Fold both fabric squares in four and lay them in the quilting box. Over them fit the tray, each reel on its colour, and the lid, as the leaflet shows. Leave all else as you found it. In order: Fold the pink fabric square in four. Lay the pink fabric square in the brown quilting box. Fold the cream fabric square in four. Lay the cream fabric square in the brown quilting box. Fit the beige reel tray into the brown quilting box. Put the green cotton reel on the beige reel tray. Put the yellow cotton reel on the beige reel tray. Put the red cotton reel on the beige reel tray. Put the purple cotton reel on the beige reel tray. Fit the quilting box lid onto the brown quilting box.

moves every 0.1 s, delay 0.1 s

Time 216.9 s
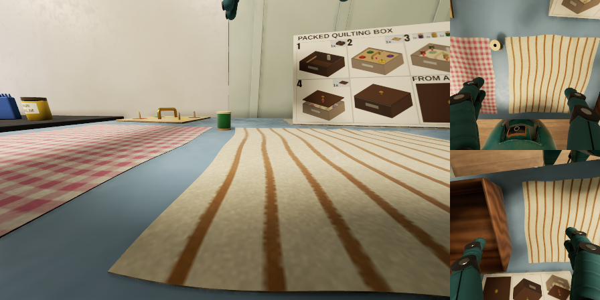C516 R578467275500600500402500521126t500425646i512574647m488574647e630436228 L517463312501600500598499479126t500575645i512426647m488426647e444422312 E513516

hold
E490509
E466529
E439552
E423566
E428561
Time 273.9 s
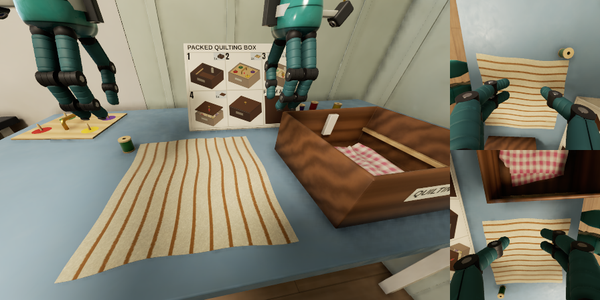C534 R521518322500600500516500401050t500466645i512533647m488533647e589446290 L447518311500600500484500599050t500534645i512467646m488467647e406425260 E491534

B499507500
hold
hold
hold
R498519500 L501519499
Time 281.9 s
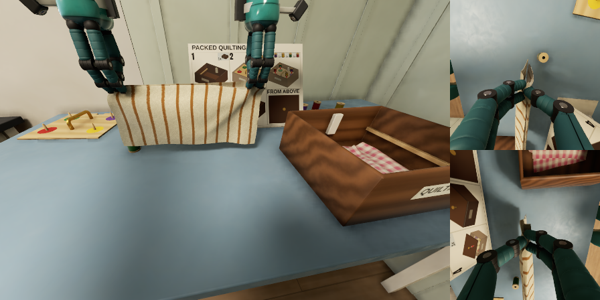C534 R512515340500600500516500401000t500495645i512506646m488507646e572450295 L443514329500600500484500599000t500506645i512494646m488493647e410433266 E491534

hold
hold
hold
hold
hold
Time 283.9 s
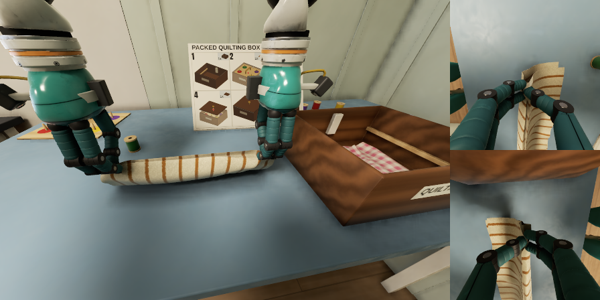C534 R516542308500600500516500401000t500495645i512506646m488507646e585457293 L448542298500600500484500599000t500506645i512494646m488493647e405433264 E491534

R505523467 L504524467e495514503
R505523468 L504524467e494517504
R505520471 L504521470e494518503
R504519474 L504519475e496517503
R502512483 L503512483500501500500e499510502
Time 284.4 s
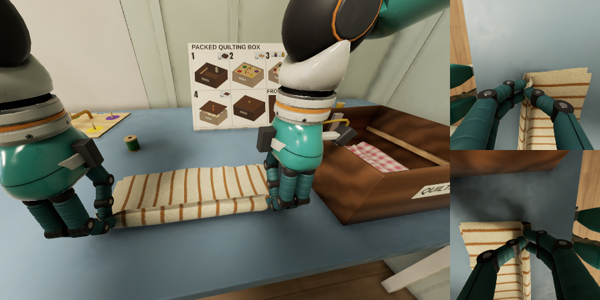C534 R519554292500600500516500401000t500495645i512506646m488507646e587463293 L451554281500600500484500599000t500506645i512494646m488493647e403440265 E491534

R502509489 L501508489e501506502
R501504495 L500504494
Rm500488495
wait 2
Rt500514492i500491495m500491496 Lt500486492i500510495m500512494
R501499500t500499498i500504499m500504500 L500499501t500501498i500496499m500498498
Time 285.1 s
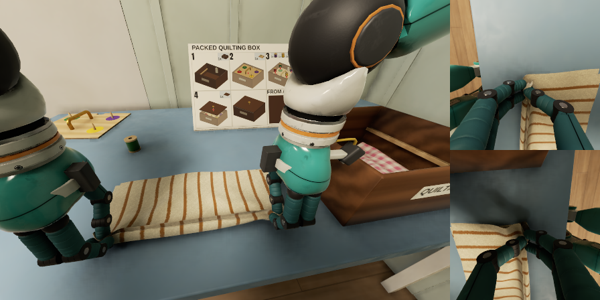C534 R519557288500600500516500401000t500494645i512506646m488506645e587466293 L452557277500600500485500599000t500506645i512494646m488493647e403443266 E491534

Rt500481500i500519501m500519501 L500498501t500519501i500481501m500482500
R500498500t500477501i500522501m500522501 Lt500523501i500476501m500480500
Rt500475501i500521501m500522501 L500498500t500524501i500478501m500477501
R499495500t500486501m500512501 L500495500t500513500i500488500m500487500
R499483501t500494500i500505500 L501483500
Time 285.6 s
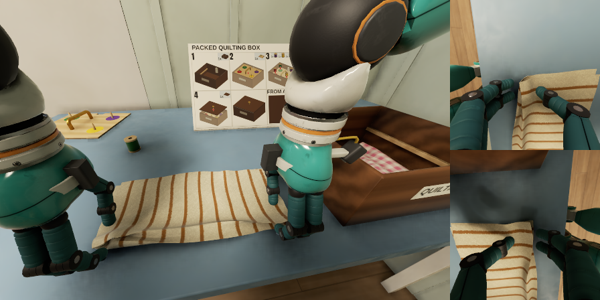C534 R520556288500600500516500401039t500471645i512528646m488528646e587466293 L451556277500600500485500599039t500529645i512472647m488473647e403443266 E491534

R498471502500498501500e503478499 L502471500500498500500t500501500
R493472506500490500500e497479500 L506472501500489500500
R487482510500480500500e490488503 L510482502500480500500
R483489515500475500500e485493505 L513489504500475500500
R482494516499473500500 L514493503499473500500
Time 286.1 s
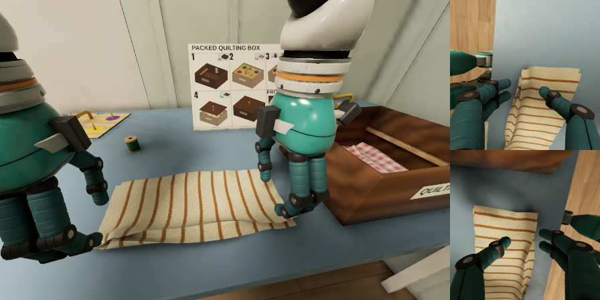C534 R516545290500600500530501405045t500468645i512531646m488531647e586458293 L454545278500600501470500595045t500532645i512469646m488469646e402435262 E491534

R481493516500473500500 L514493504500473500500e512495505
R481494516500473500500 L514494504501472500500e514494505
R481494516500472500500 L514494503500472500500
R481494515500472500500 L514494503500473500500
R481494515500473500500 L514494503500473500500
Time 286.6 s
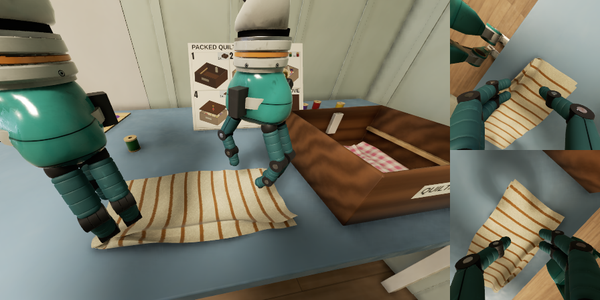C534 R505541299500600500576500435046t500468645i512531646m488531647e577457296 L462541279500600500424500564045t500532645i512469646m488469646e408432265 E491534

R481494516500473500500 L515494503500473500500
R481494516500472501500 L515494504500472500500
R481494516500472501500 L514494503500472500500e515493503
R482494516500472500500 L514494503501472500500e515492502
R481494515500473500500 L515494503500474500500e522487501
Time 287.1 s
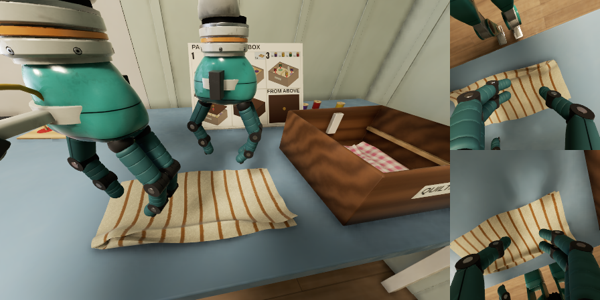C534 R495538307500600499598500481046t500468645i512531646m488531647e567457297 L470537281500600500402500519045t500532645i512469646m488469646e415430267 E491534

R482496512500478500500 L514496502500478500500e547467496
R483498508500483500500 L513497503500482500500e560460491
R483499505501487501500 L515497505501487500500e553471491
R480500502501493501500 L519499505501493500500e537489496
R479504499500498500500 L519503503e523501502
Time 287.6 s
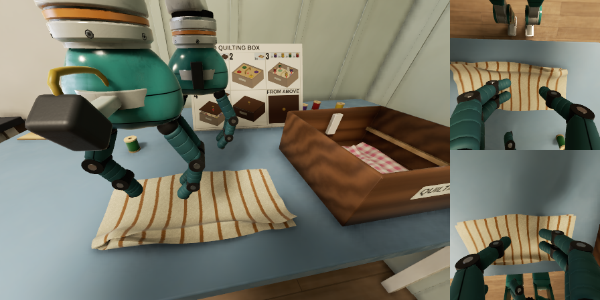C534 R485536312500600500599500515046t500468645i512531646m488531647e557458298 L478536283500600500401500485045t500532645i512469646m488469646e437417265 E491534

R484500499 L514501503e513502501
R492502498 L508502501
R497500500 L505500501
R499501500
hold
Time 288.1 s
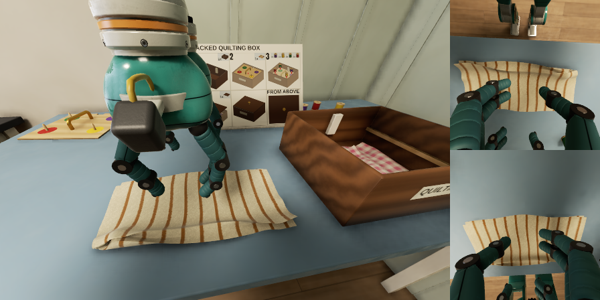C534 R479537312501600500599500515046t500468645i512531646m488531647e551460297 L484537284500600500401500484045t500532645i512469646m488469646e444418266 E491534

hold
hold
hold
R500499499 L499500500
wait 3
R503520498 L503519497500501500500e519508504
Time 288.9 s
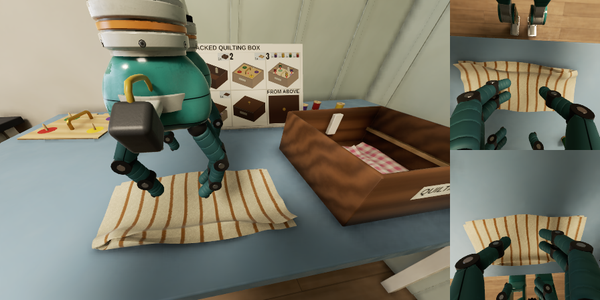C534 R479537311500600500599500515046t500468645i512531646m488531647e551460297 L483537284500600500401500484045t500532645i512469646m488469646e444418266 E491534

R506539497 L507537495e538517507
R507544496500501501500 L507541495500501500500e541521507
R505535499 L505533499501501500500e534519504
R503527498 L502525499e525516502
R501520499 L501519499e519513501
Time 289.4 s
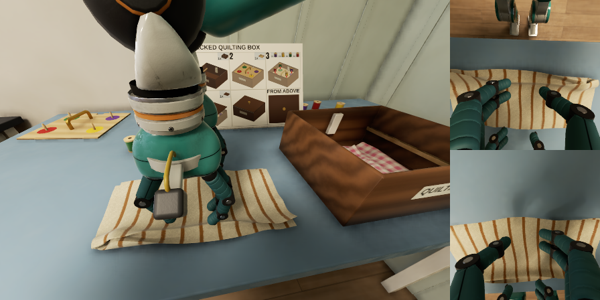C534 R482553310500600500599500514046t500468645i512531646m488531647e551469297 L486552282500600500401500486045t500532645i512469646m488469646e459425268 E491534

R500511500500500500500 L500512500e513507500
R500509500 L500508499e509506500
L500503501e505501499
R500503500
hold
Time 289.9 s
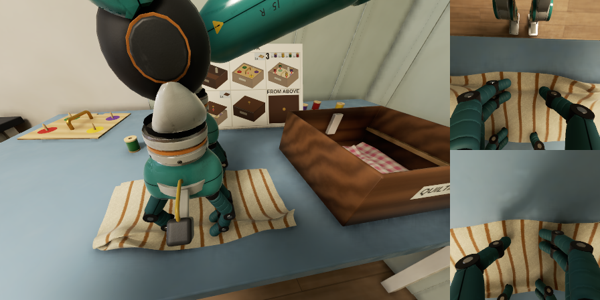C534 R482559310500600500599500514045t500468645i512530646m488531647e551472297 L486558282500600500401500486045t500532645i512469646m488469646e466429269 E491534

Ri500500501
Rm500499500
hold
L500501500
L500502500
L499503500
Rt500500501 L499504500
Lm500500501
Li500499501
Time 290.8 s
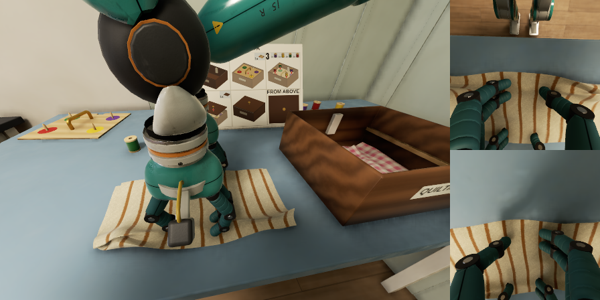C534 R482559310500600500599500514045t500469646i512531647m488531647e550472297 L486559282501600500401501486045t500532645i512470646m488470646e466430269 E491534

L499503500
hold
Li500499501m500499501
hold
Rt500506500i500495500m500495500 Lt500495500i500504501m500504501
R500503500 L498503500m500505500
R498503500m500495500 L496503500i500505500
R498503500t500506499i500495500m500495500 L495503499t500495500i500505500m500505500
R498503500t500506500i500495500m500495500 L495503499t500495500i500505500m500505500
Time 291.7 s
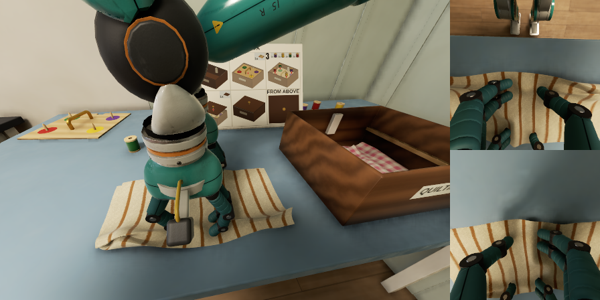C534 R481559310499600500599501514037t500473646i512527646m488527647e550472297 L486559282501600500401501486038t500528645i512472647m488473647e465430269 E491534

R498503500t500506500m500495500 L495503499i500505500m500505500
R497503499t500505500i500495500m500495500 L495503499t500495500i500505500m500505500
R497503499t500505500i500496500m500495500 L495503500t500496500i500504500m500505500
R498503500t500505500i500496500m500495500 L495503499t500496500i500504500m500505500
R498503500t500505500i500496500m500495500 L496503499t500496500i500504500m500504500
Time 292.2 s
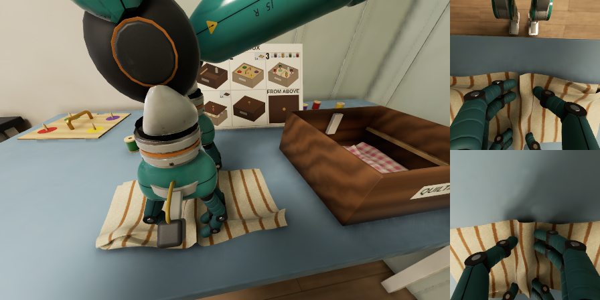C534 R480559310499600500599501514024t500480645i512522646m488521647e549473297 L484559282501600500401501486025t500521645i512479646m488479646e465429269 E491534

R498503500t500505500i500496500m500495500 L496504499t500496500i500504500m500504500
R498503499t500505500i500496500m500495500 L496504499t500496500m500504500
R498503499t500505500i500496501m500495500 L495503499t500496501i500503501m500504501
R498503500t500505500i500496501m500495500 L495503499i500503501m500504501
R498504500t500505500i500496500m500495500 L496504499t500496501i500504501m500504501
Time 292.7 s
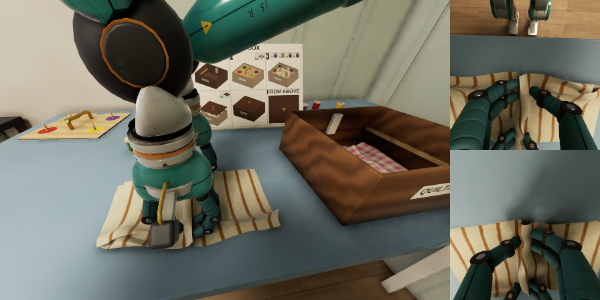C534 R478559310499600500599501514012t500487645i512516646m488515647e548473297 L483559282501600500401501486014t500515645i512483646m488484646e465429269 E491534

R497504500t500505500i500495500m500494500 L496504499t500495500i500505500m500505500
R497504500t500505500i500495500 L495504499t500495500i500505500m500506500
R497503500t500500499i500495500m500499499 L494504499t500494500i500506500m500501500
R497504500t500499500i500494500m500499499 Lt500499499m500501499
R498503500i500494500 L496504498t500500499i500507499
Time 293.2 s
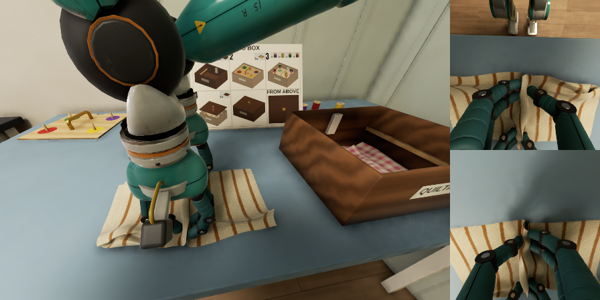C534 R477558310500600500599500514005t500491646i512512647m488513648e546473297 L481559282501600501401501486008t500511646i512486647m488485648e464429269 E491534

Rt500501500i500499500 Lt500494497i500505498m500507498
R499503500t500509496i500494497m500492497 Lt500486494i500509496m500511496
Rt500516493i500489495m500487495 Lt500480491i500513494m500516494
Rt500519490i500486493m500484493 L498503499t500482491i500513494m500514494
hold
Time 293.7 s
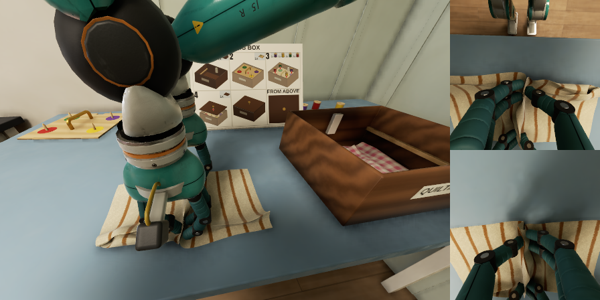C534 R476559310500600500599500514002t500492645i512509646m488512647e546473296 L481559281501600500401501486000t500507645i512490646m488489646e464429269 E491534

R500503500 L499504499
hold
R500503500
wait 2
R500485500 L499485499e498487494
R500466500 L499467499e493471487
R499454501 L500456500
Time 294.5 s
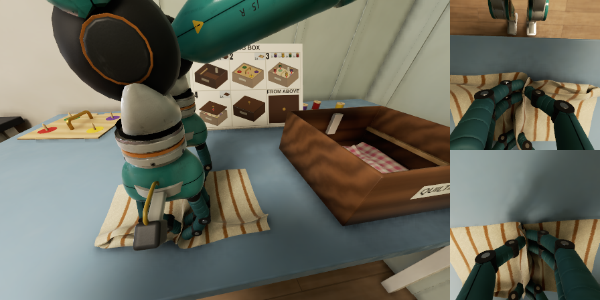C534 R477557309500600500599500514000t500494644i512509646m488511646e546472296 L480557281500600500401500486000t500506644i512490646m488489646e464427268 E491534

R500456499 L500457498
R500457500 L500456499
R500457501 L500457500
R500457501 L501458500
R502457501 L503457501e475479483
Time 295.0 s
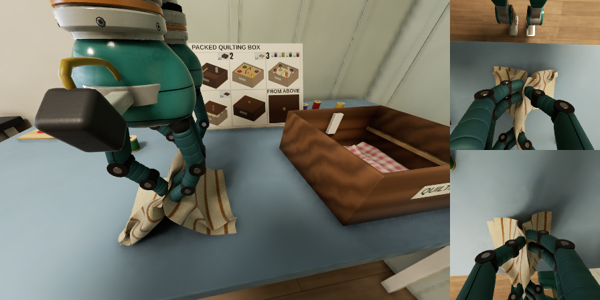C534 R476535309500600500599500514000t500494644i512509646m488511646e550458297 L480535281500600501401500486000t500506644i512490646m488489646e454408258 E491534

R507457502 L507456502e476482484
R512456505 L512456505499499500500e482486486
R518456507 L518456508e491489488
R523455508 L523456509e498490489
R525456508 L526456510
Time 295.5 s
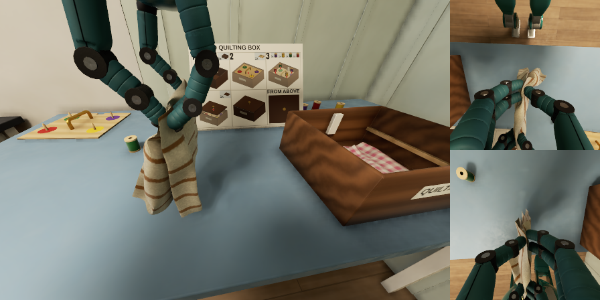C534 R481509311500600500599500514000t500494644i512509646m488511646e556445295 L485509283500600500401500485000t500506644i512490646m488489646e444399249 E491534

R525457509500499500500 L526457510
R522461508 L523461509500499500500
R519466507 L519466508
R514476505 L514476506
R508486503 L508485504
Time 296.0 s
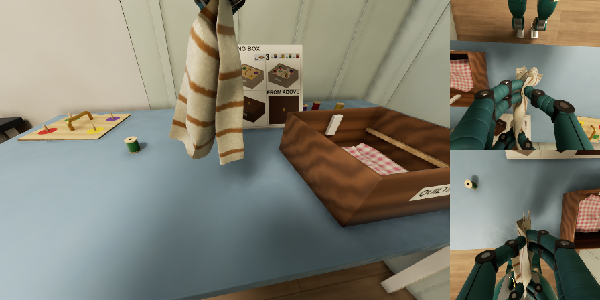C534 R494487315499600500599501515000t500494644i512509646m488511646e566436292 L498487288500600500401500485000t500506644i512490646m488489646e447396244 E491534

R503494502 L504494502
R501498501500500499500
R500500500 L500500500
L500500500
hold
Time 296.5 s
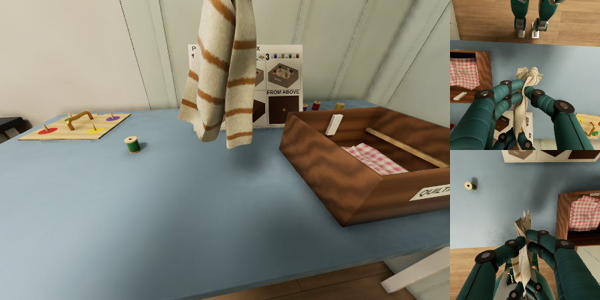C534 R496483316500600500599500515000t500494644i512509646m488511646e567434291 L500483289500600500401500485000t500506644i512490646m488489646e448396244 E491534

hold
hold
hold
hold
hold
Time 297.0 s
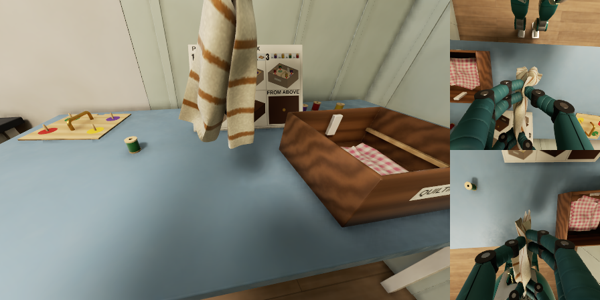C534 R496483316500600500599500515000t500494644i512509646m488511646e567434291 L500483289500600500401500485000t500506644i512490646m488489646e448396244 E491534

hold
hold
hold
hold
hold
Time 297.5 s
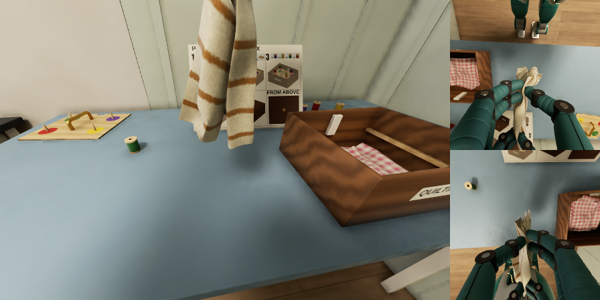C534 R496483316500600500599500515000t500494644i512509646m488511646e567434291 L500483289500600500401500485000t500506644i512490646m488489646e448396244 E491534

B500498500
B500495500
B501490500
B502485500
B502481500
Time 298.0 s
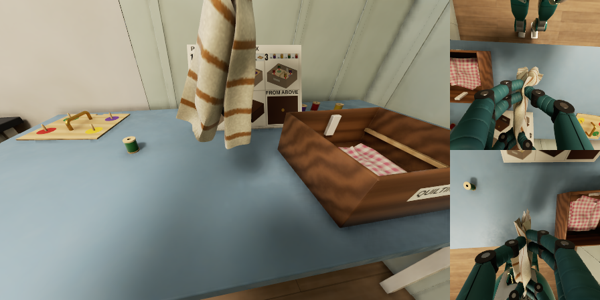C534 R496483316500600500599500515000t500494644i512509646m488511646e567434291 L500483289500600500401500485000t500506644i512490646m488489646e448396244 E491534

B502477500
B502473500
B502470500
B503468500
B503466500
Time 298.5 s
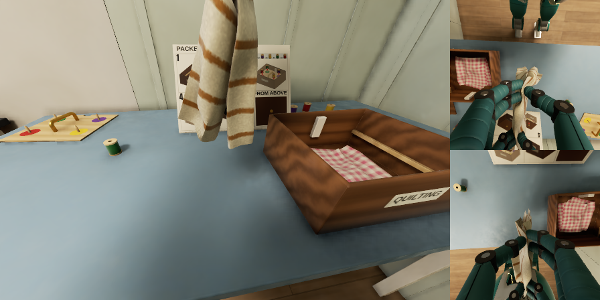C534 R496483316500600500599500515000t500494644i512509646m488511646e567434291 L500483289500600500401500485000t500506644i512490646m488489646e448396244 E491534

B503464500
B503462500
B503462500
B503462500
B504462500
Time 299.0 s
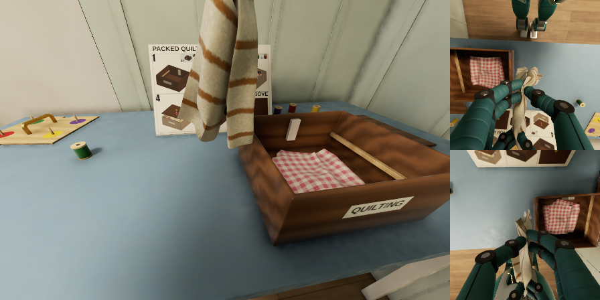C534 R496483316500600500599500515000t500494644i512509646m488511646e566434291 L500483289500600500401500485000t500506644i512490646m488489646e448396244 E491534

B504463500
B503465500
B502467500
B502469500
B503472500
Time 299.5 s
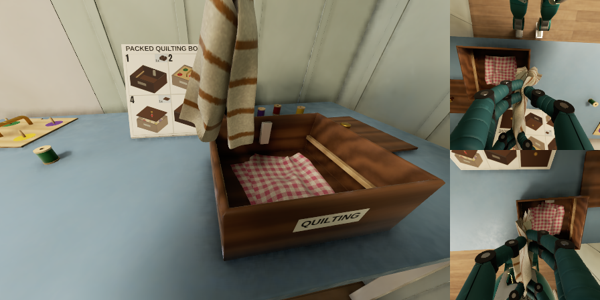C534 R496483316500600500599500515000t500494644i512509646m488511646e566434291 L500483289500600500401500485000t500506644i512490646m488489646e448396244 E491534

B502476499
B502479499
B502483500
B501487501
B500492500
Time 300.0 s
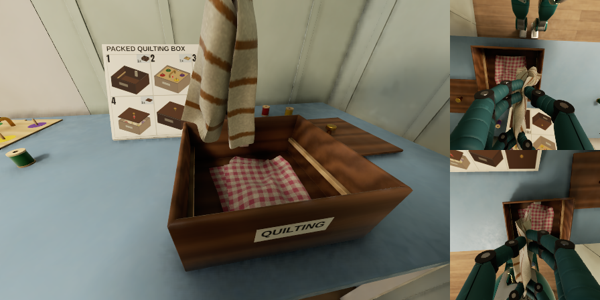C534 R496483316500600500599500515000t500494644i512509646m488511646e566434291 L500483289500600500401500485000t500506644i512490646m488489646e448396244 E491534

hold
hold
hold
hold
hold
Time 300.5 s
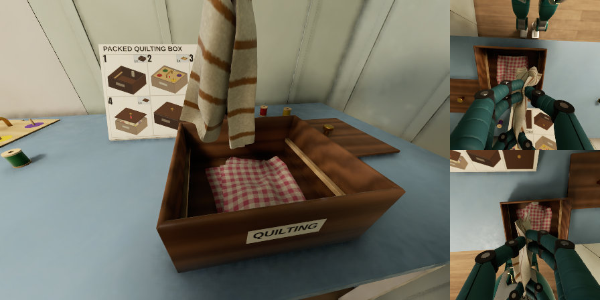C534 R496483316500600500599500515000t500494644i512509646m488511646e567434291 L500483289500600500401500485000t500506644i512490646m488489646e448396244 E491534

hold
hold
hold
hold
hold
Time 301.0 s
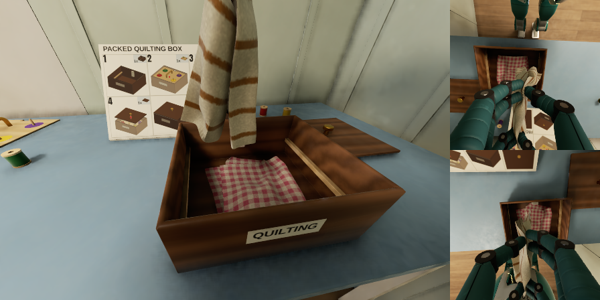C534 R496483316500600500599500515000t500494644i512509646m488511646e567434291 L500483289500600500401500485000t500506644i512490646m488489646e448396244 E491534

hold
hold
hold
hold
hold
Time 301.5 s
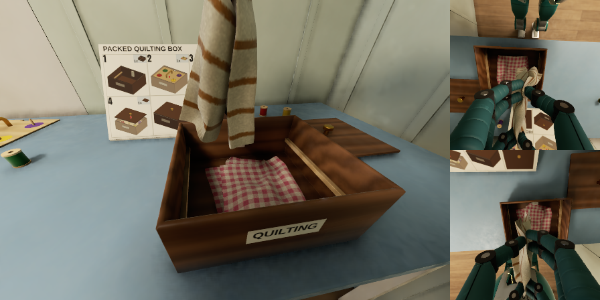C534 R496483316500600500599500515000t500494644i512509646m488511646e567434291 L500483289500600500401500485000t500506644i512490646m488489646e448396244 E491534

hold
hold
hold
hold
hold
